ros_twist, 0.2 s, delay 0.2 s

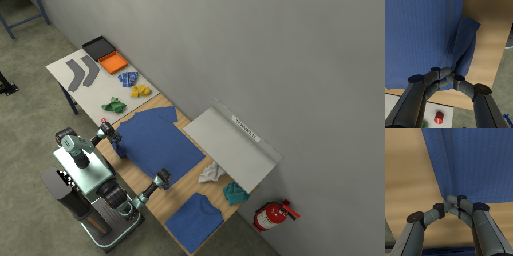R 406 -256 51, 3 0 -100, 100 0 3, 0, tips 0 -3 141, 12 4 144, -12 5 144. L 359 242 102, 17 -1 -99, -99 0 -17, 0, tips 0 4 141, 12 -4 143, -12 -5 144. Base. Camera -6 -703 1944, 41 30 -86, 72 -69 10

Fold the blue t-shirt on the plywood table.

right_twist: {linear: {x: 0.040, y: -0.002, z: 0.015}, angular: {x: 0.00, y: 0.00, z: 0.00}}
right_gripper: {position: 0.000}
right_thumb: {thumb_x: 0.000, thumb_y: 0.000, thumb_z: 0.000}
right_index: {index_x: 0.000, index_y: 0.000, index_z: 0.000}
right_middle: {middle_x: 0.000, middle_y: 0.000, middle_z: 0.000}
left_twist: {linear: {x: 0.103, y: -0.002, z: 0.030}, angular: {x: 0.01, y: -0.10, z: 0.00}}
left_gripper: {position: 0.000}
left_thumb: {thumb_x: 0.000, thumb_y: 0.000, thumb_z: 0.000}
left_index: {index_x: 0.000, index_y: 0.000, index_z: 0.000}
left_middle: {middle_x: 0.000, middle_y: 0.000, middle_z: 0.000}
cmd_vel: {linear: {x: 0.000, y: 0.000}, angular: {z: 0.00}}
